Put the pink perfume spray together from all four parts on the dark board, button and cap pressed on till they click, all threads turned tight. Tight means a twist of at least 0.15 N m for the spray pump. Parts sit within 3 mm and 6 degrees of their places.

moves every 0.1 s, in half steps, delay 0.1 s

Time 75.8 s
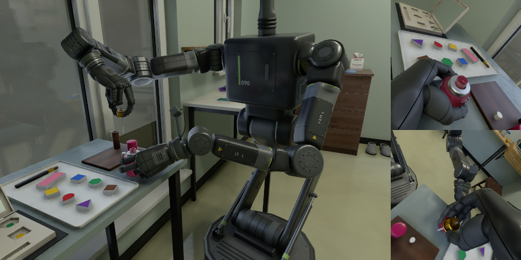C519 R445552440500600500596500473022t515528624i524564625m506565625r490542557l478541552e446528510 L451588427429546554560500580036t515480624i524432624m506427625r489457556l478458551e577588425

R540510437498454501500t501513496i499494498m500493497 Lt502474493i499509498m500515495
R529512456498474501500l500500499 Lt501475494
R517512478t501513497i499493498m500492497 Lt501477495i499508498m500514496
Lt501479495i499507498m499513496
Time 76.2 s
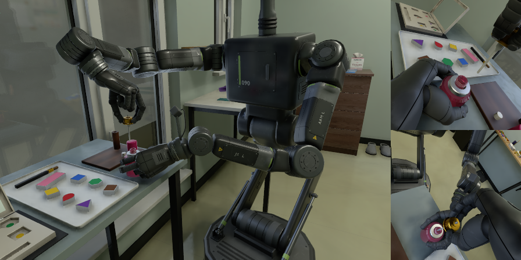C519 R453554427500600500600500506021t515529624i524564625m506565625r490543557l478541551e455520491 L451588427429545554560500580036t515481624i524432625m507427625r489457556l478458551e577588425

Rt502516496i498491498m500491496r500500499 Lt501480495m499512496
Rt502516496i498492498 Lt501480496i499506499
Rt501513496i499493498m500492497 Lt501478495i499507499m499513496
Rt501510498i499495499m500494498 Lt502474493i499509498m499515495
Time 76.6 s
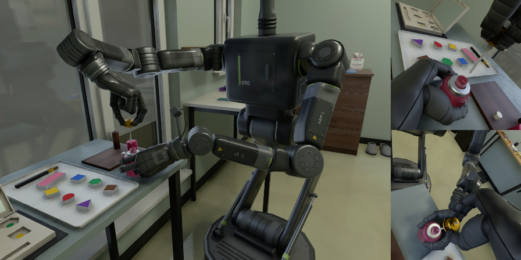C519 R454555426500600500600500506021t515529624i524564625m506565625r490543556l478541551e456520490 L451588427429546554560500580036t515481624i524432625m506427625r489457556l478458551e577588425

R503500501t501507498i500496499m500495498 Li499510497
R503510501500500496500t501506499i499497499m500496498
R503526501499500491500t501505499r500500501l501500501 Li499509498m500515495
R503554501497500492500t501504499i499498499r500499502l501500502
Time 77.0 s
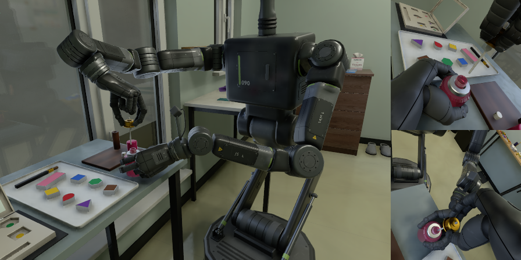C519 R454555425501600500600499506021t515528624i524564625m506565625r490543556l478541551e456520489 L451588427429545554560500580036t516480624i524432624m506427625r489457556l478458551e577588425

R503572501t501506499r500499503l501499502
R502570503t501509498i500496499m500495498r500500501 Lt500476494
R502554503t501512497i500495499m500494498l500500499
R503536501500500500500t501514497i499494499m500493498r499501498 Lt500478495i499508498m499514495
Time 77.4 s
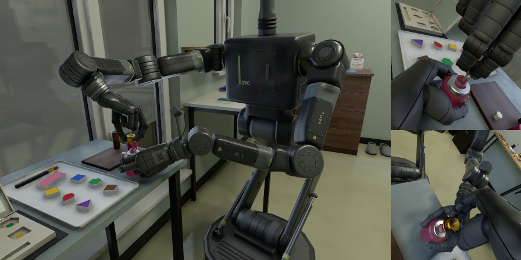C519 R454568426504600499600496506022t515528624i524564625m506565625r490542558l479541553e456528490 L451588427429546554560500580036t516480624i524432625m507427625r489457556l478458551e577588425

R503526501500502500500t501513497 Lt500479495i499507498
R503514501500520500500t501511497l500501499e488510522 Lm499513496
R502506503500542500500t501508498i499495499m500494498r500500499e471514551 Lt500480496i499506499
R502504503501572502500t501505499i500496499m500495498 Lt501477495i499507499
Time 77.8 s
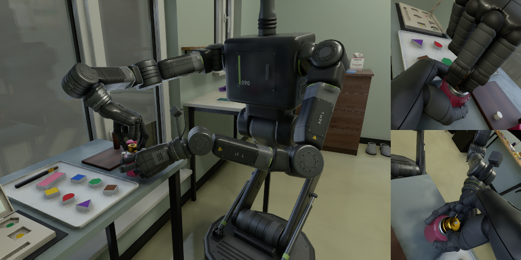C519 R454573425505600498600495503021t515529624i524564626m506565626r489543557l478541552e456531492 L451588427429546554560500580036t515481624i524432625m506427625r489457556l478458551e577588425

R501502502501596502500t501504499i500497499m500496498r500500501l501500501 Lt501476494m500514495
R501502502501612502500t502503499i500498499r500499502l501499502 Lt502476494i499508498
R501502502500616500500i499499500m499497499r500499503l501499503e464516615 Lt502477495i499507498m500514496
R504502502500612500500t502505499i499498500m499496499r500499503
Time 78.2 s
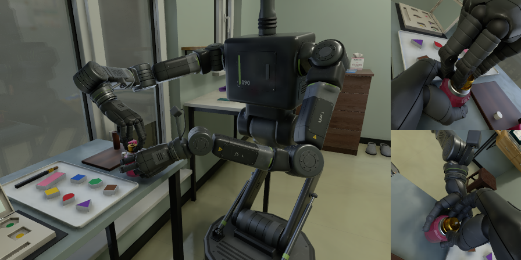C519 R454574426502600498585497448022t514528624i524564625m507565625r490542557l478542552e448536510 L451588427429546554560501580036t515481624i524432625m506427625r489457556l478458551e577588425

R504500502498604501500t502510498i499495499m499494498r500500501
R504500502498598501500t502516496i499491498m500491497r500500499l500500499
R504500500498596501500r500501497
R504500500500596500500t502514497i499492498l500501498
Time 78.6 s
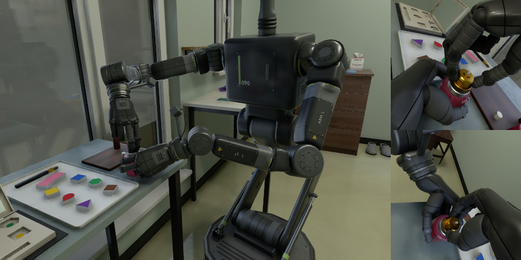C519 R454574426499600497531498405021t515529624i524564626m506565625r490542560l479541554e443535526 L451588427429546554561500580036t515481624i524432625m507427625r489457556l478458551e577588425

R504500500501598502500t502512497i499494498m500493497r500501498l500501498
R504502500501600502500t502507499i499496499m500495498r500501498
R504502500501608502500t502506499i499497499m500496498r500500499
R503500498501614502500t502504499i499498499r500500501l501499501
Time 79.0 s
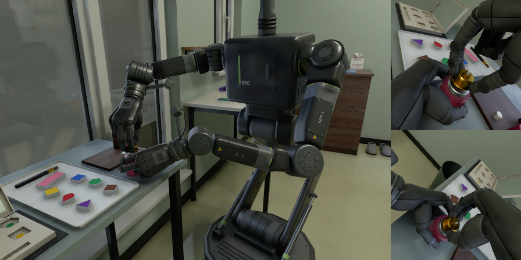C519 R454574426497600499467498406021t514529624i524564626m507565625r490543557l478542552e443534526 L451588427429546554560500580036t515481624i524432625m507427625r489457556l478458551e577588425

R503500498501616502500t502504499m499497499r500499502l501499502
R503500498501618502500t502503499i500499499m499498499r500499503l501499503
R504500500501620502500t502507499i500498500m500497499e541496393
R504500500502618503500t502511497i499496499m500495498l500500501e541462396
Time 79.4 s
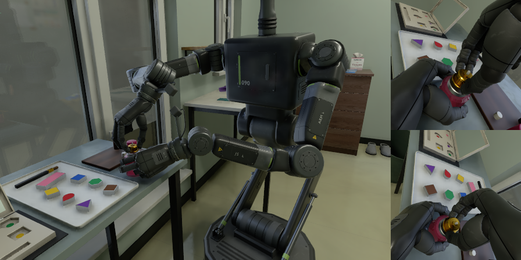C519 R454574426497600501411498455022t514527624i524564625m506564625r490542558l479541553e448537509 L451588427429546554560500580036t515481624i524432625m507427625r489457556l478458551e576588425

R503500498504618502500t503517495i499493498m500492497r500500499l500500499e540416399
R502500499504618502500t503517495i499492497m500491496r500501498l500501498e548392403
R500500500502616503500t504516496i499492498r500501497e555398415
R500498500502614503500t504517495m500490496l500501498e563422424
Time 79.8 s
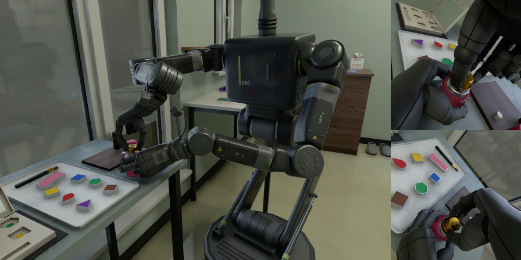C519 R454574426499600505405497531021t514529624i524564625m506565625r490542559l478541553e456524490 L451588427429546554561500580036t515481624i524432625m507427625r489457556l478458551e576588425

R500498500499596503500m499490496e556454436
R500498500499574503500e545474455
R501498502500544500500t505515496m499491496
R501498502500520500500t505514497i499493498m500491497r500501499
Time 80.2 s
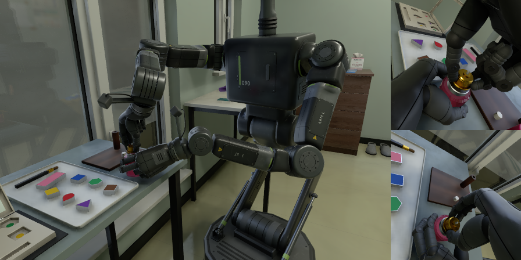C519 R454574425500600506443496582020t514529624i524564625m506565625r490543557l478542551e466513478 L451588427429546554561500580036t515481624i524432625m507427625r489457556l478458551e576588425

Rt504513497m500492497
Ri499494498
Rt503511497m500493497
Rt502507498i499497499m500496498
R501498502500498500500t500501500i500499500m500499500e503494498
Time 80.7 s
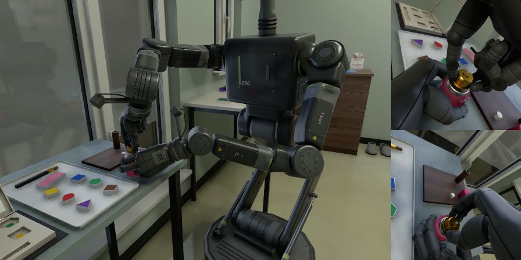C519 R454574425501600506450496587021t515528624i524564625m506565625r490544556l478542551e468513477 L451588427429546554561500580036t516480624i524432625m507427625r489457556l478458551e576588425

Rt500499500i500501500m500501500e506484498
R501498502500498500500t500499500i500502500m500502500
R501500502500490500500t500498500i500502500m500503500
R501500502500472500500t500498500i500503500m500504500e493486507
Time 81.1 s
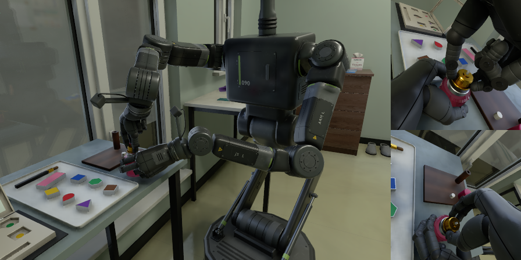C519 R454574425501600506449496586024t514527624i524566625m506566625r490544556l478542551e468511477 L451588427429545554560500580036t516480624i524432625m507427625r489457556l478458551e577588425

R501498502500448500500t501496500i500504500m500504500
R501496502500420500500t501496500
R503496501500400500500e464458549
R503496501500390500500t500499500i500501500r500500503l500500502
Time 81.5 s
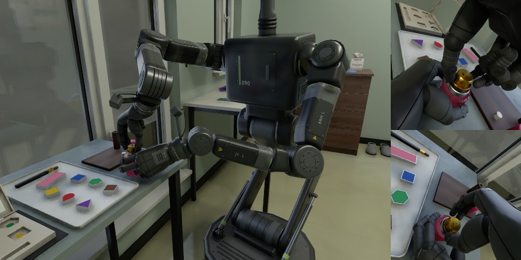C519 R454574425499600506419496559032t515523624i524570625m506570625r490544556l478542551e465507481 L451587427429545554560500580036t516480624i524432625m507427625r489457556l478458551e577588425

R504496502502386499500t500501500r500498506l500499503
R502498503502386499500r500496505l500499503
R502496503502384499500r500498505l501498506
R504496502502386499500r500500503
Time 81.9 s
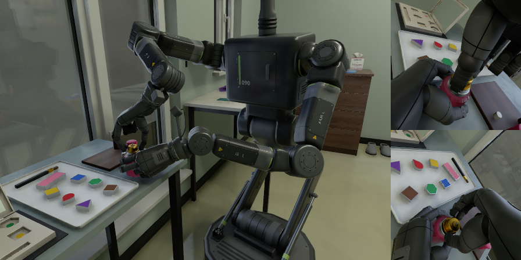C519 R454574425495600504401496486032t515523624i524570625m506570625r490541561l478541554e456500494 L451587427429545554560500580036t516480624i524432625m507427625r489457556l478458551e577588425

R504496502502386499500r500501503e458496598
R503498501501386497500r500500502
R501496502501390497500r500500502l500500501e470502588
R501498502501404497500r500499501
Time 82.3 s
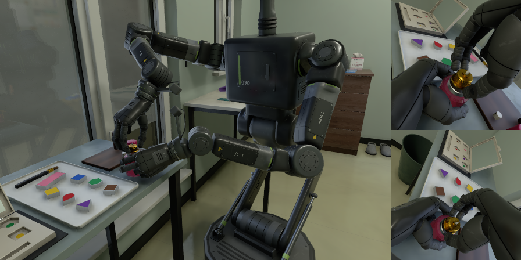C519 R455574426494600502440498420032t515523624i524570625m506570625r490541565l479539559e448499513 L451587427429546554560500580036t516480624i524432625m507427625r489457556l478458551e576588425

R500496500502418499500r500499501
R500498500502426499500
R499496498502430499500
R499496498501434497500
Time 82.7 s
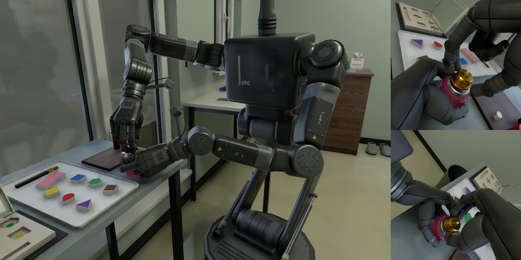C519 R455574426495600500492499400032t515523624i524570625m506570625r490540566l478539559e445500523 L451588427429546554560500580036t516480624i524432625m507427625r489457556l478458551e576588425

R500496500502434499500e486568509
R501498502502428499500
R501500502502418499500
R502498499502408499500
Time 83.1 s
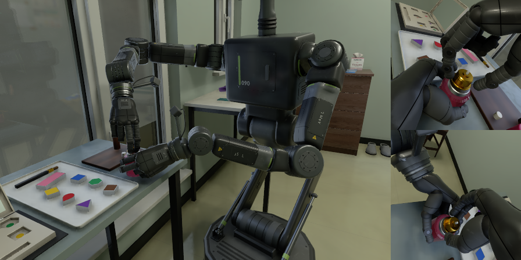C519 R454574426497600499537500407032t515523624i524570625m506570625r490540566l478539559e443511524 L451588427429546554560500580036t516480624i524432625m507427625r489457556l478458551e576588425

R504498500503398498500
R503496501503390498500
R503496501503388498500
R503498501503392498500e552508380 Lt502478495m499514495
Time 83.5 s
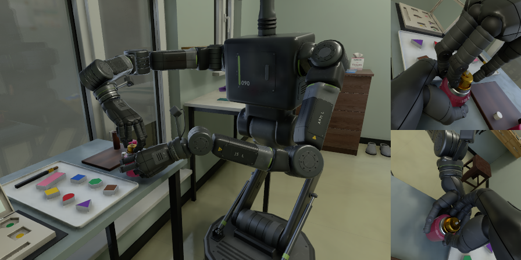C519 R454573426499600499588500452032t515523624i524570625m506570625r490540566l478539559e445520512 L451588427429546554560500580036t516480624i524432625m507427625r489457556l478458551e577588425

R504498500503412498500
R503496501504436500500
R501498502503466501500
R501498502501486502500 Lt501475494i499508498m499515494
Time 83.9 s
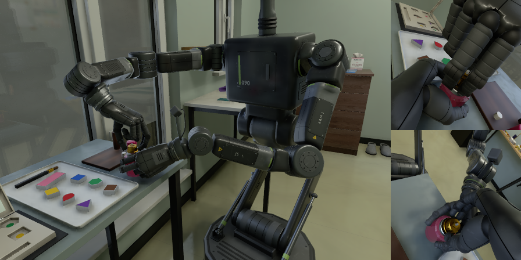C519 R454573426502600501600498504032t515523624i524570625m506570625r490540566l478539559e454522493 L451588427429545554560500580036t517481624i524432625m506427625r489457556l478458551e577588425

hold
hold
Lt501474493i499508498m500516494
Rt500505500i500495500m500495500 Lt501473493i499509498
R502498499501502502500 Lt500473493
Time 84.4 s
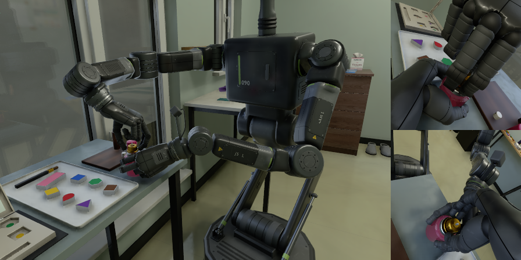C519 R454573426501600501600499507032t515523624i524570625m506570625r490540566l478539559e456522491 L451587427429545554560500580036t517480624i524432625m506427625r489457556l478458551e577588425

Ri500495500
R501498502500504500500t500501500i500499500m500499500
R501496502500510500500t501513496i499494498m500494497r500500499l501500499 Lt500474493i499508498
R501496502500520500500t502527490i498487496m500487495r500500497l501500497
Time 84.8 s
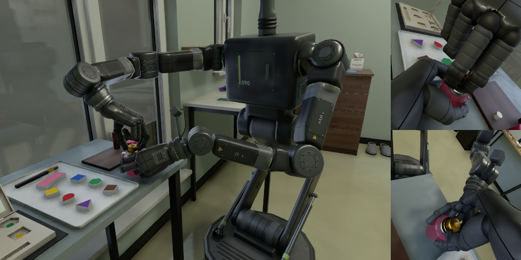C519 R454573426501600502600499506024t515527624i524565625m506566625r490540566l478539559e456522491 L451588427429546554560500580035t516480624i524432625m506428625r489457556l478458551e577588425

R503498501500532500500t504536483i497482493m499481491 Lt500476494i499507499m499515495
R504498502498548501500t504531487i498486495m499482492r500500497e467496556
R501498502499572503500t503523492i498489497m499484494r500500497l500500498
R501498502501592502500m500483493l500500498 Lt499478495m500515495
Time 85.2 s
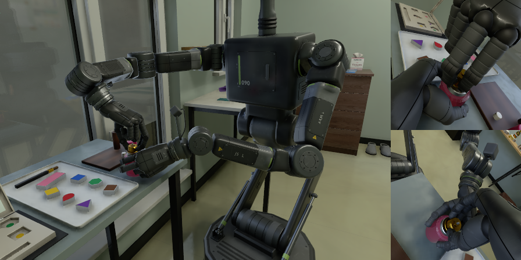C519 R454573426501600501599499485019t515531623i523563625m506567625r490540563l479539557e451522497 L451587427429545554560500580035t516480624i524432625m506427625r489457556l478458551e577588425

R501498502501606502500t503524491i498489496r500500497l500500498e460486606 Lt499479495i499506498m500514495
R501498502499612503500t503523492m500485494r500500497l500501498 Lt499480495
R501498502499604503500t503520493i499491497m499486495l500501498e480456581 Lt498481496
R503498501498592501500t503518494i499492497m499487495r500501498l500501498 Lt498479495
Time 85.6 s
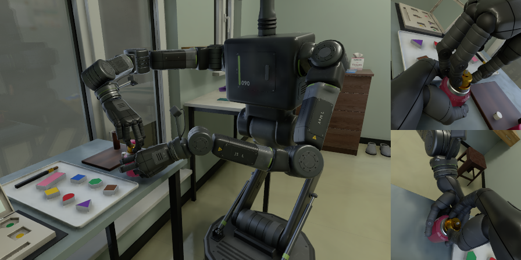C519 R454574426501600502568501427019t515531623i524563625m507567626r491540560l479540554e444519517 L451587427429546554561500580036t516480624i524432625m506427625r489457556l478458551e576588425

R502498499501584502500t503515495i499493498m499488495l500501498e500436531 Lt499475493i499509498m499516494
R502498499501580502500t502514496i498494498m499487495r499501499 Lt499474493m499517494
R500498500501574502500t501509498i499496499m500490496r499501499
R503498501501572502500t501510497l500501499e512442490
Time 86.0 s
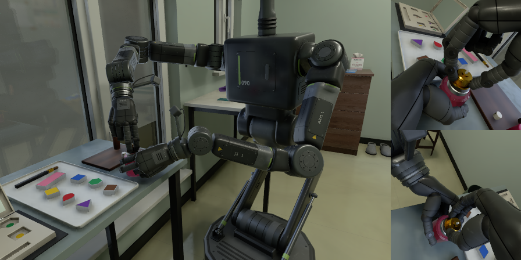C519 R455574426501600501516501401019t516531623i524563625m506567626r491541558l478541552e443508524 L451587427429546554561500580035t516480624i524432625m506427625r489457556l478458551e576588425

R501498502501574502500t501510497r500501499e517444478
R503498501501576502500t501511497r500501499 Lt499476494i498507498m500516494
R502498499500580500500t501512497m499490496r500502499
R502498499500594500500t501516495i498493498m499488495e519486443 Lt499478495i499506499m500514495
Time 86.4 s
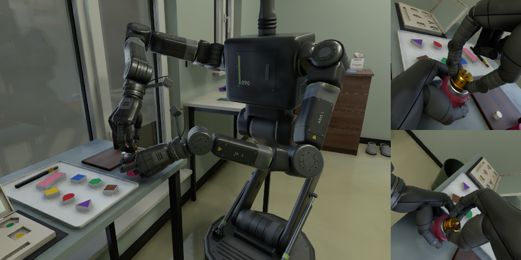C519 R455574426500600501468501405020t516530624i524563625m507567626r490542556l478542551e446498521 L451588428429546554561500580035t516480624i524432625m506427625r489457556l478458551e576588425

R502498499501606502500t501514496i499494498m499489496 Lt498479495
R502498499501614502500e536486411
R502498499501614502500
R500498500501616502500e546502405
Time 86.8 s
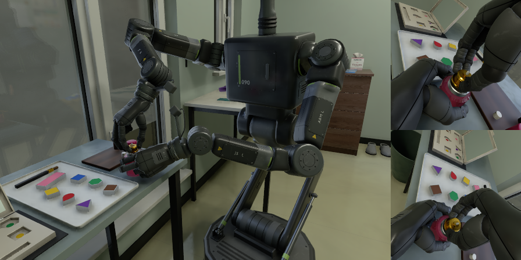C519 R454574426501600501416501446020t516530624i524562625m506566625r490543556l478542551e450495508 L451588428429546554561500580036t516481624i524432625m507427625r489457556l478458551e576588425

R500496500503616501500t501516495 Lt499480496i499505499m499513496
R503496501503614501500
R504498502501614502500t501514496i499496499e543536426
R502498503501610502500t501516495i499495498m500488495
